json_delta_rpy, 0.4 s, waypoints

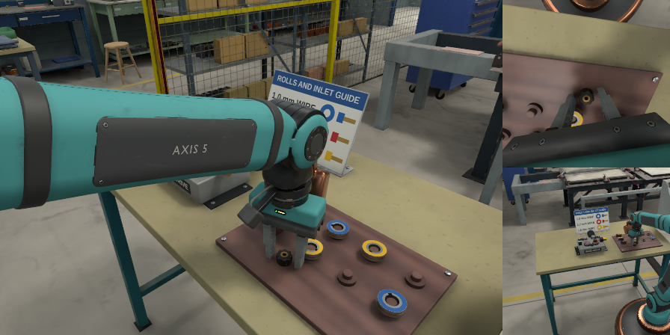R 445 93 15, 0 0 -100, -49 87 0, 42. Camera 174 -250 443, 45 74 -51, 85 -53 -2

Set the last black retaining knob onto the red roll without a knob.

{"arm": {"position": {"x": -0.2, "y": -0.1, "z": 0.1}, "rotation": {"roll": -0.2, "pitch": -0.2, "yaw": -0.4}, "grip": 0.06}}
